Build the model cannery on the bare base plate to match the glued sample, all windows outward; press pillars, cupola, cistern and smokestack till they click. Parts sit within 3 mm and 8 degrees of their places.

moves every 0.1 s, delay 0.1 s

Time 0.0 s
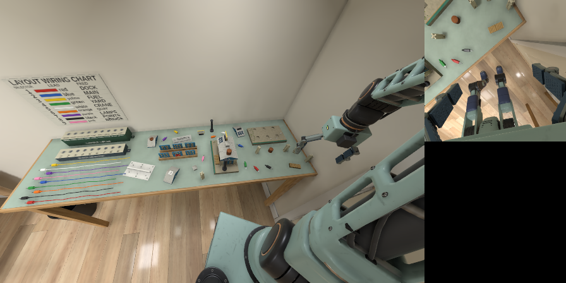C552 R602621324500600500595500468138e555502269 E518552

hold
B502501505
B507504516
B514508532
B520511547
B525514558
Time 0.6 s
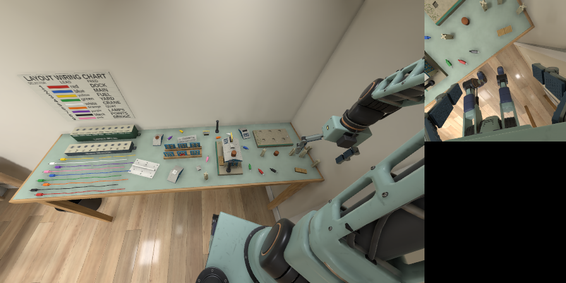C552 R602621324500600500595500468138e555502267 E518552

B528517566
B529518570
B529518569
B527516564
B523513554
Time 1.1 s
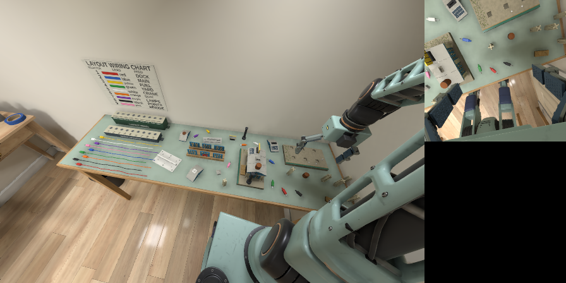C552 R602621324500600499595500468138e555502266 E518552

B517510542
B511507527
B505503512
hold
hold
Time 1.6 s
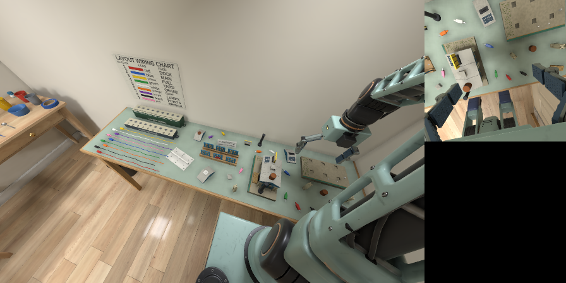C552 R602621324500600499595499468138e555502268 E518552

hold
hold
E499500
E483500
E455500
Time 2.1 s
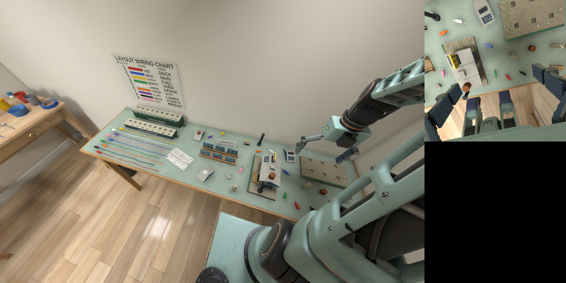C552 R602621325500600500595500469138e554502269 E517552

E424500
E405500
E407500
E430500
hold
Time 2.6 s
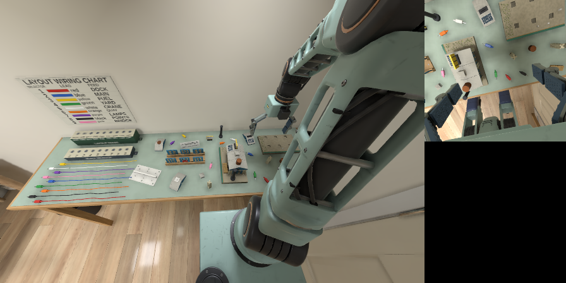C552 R556621359500600500600500509138e535502289 E494552

hold
hold
hold
hold
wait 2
R506503500500498500460
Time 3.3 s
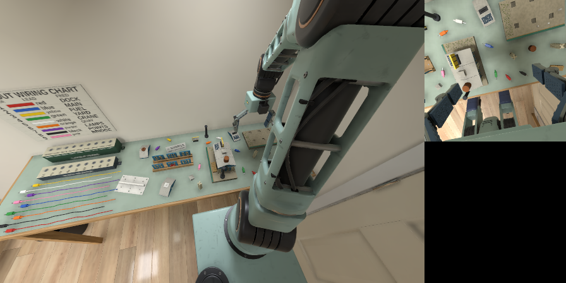C552 R544621364500600500598500519138e529502292 E489552

R511507500500495500460
R514515500500491500460
R514524500500487500460
R514528500500484500460
R514528500500483500460
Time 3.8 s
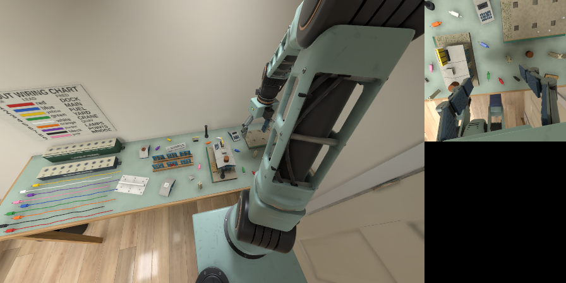C552 R550629364500600500594500535092e532504297 E489552

R513527499501483500460
R514527499501483500470
R514527500500483499500
R514528501500483499500
R513529501501485500500
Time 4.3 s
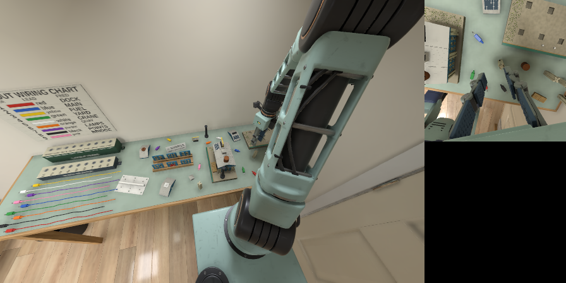C552 R557644364500600499577500563040e539509306 E489552

R513530499501487500500
R509525499500492500500
R504519500500496500500
R502510500
hold
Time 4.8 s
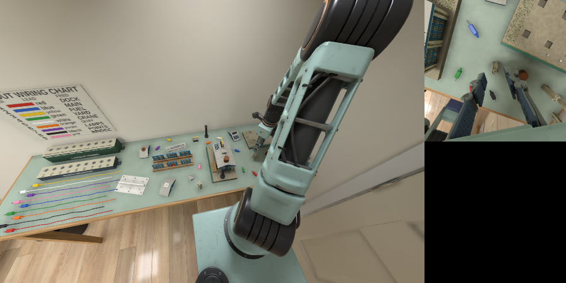C552 R562657364500600500565501576040e546516315 E489552

R500500500
hold
R500501500
R500508499
R499517499
R499522500
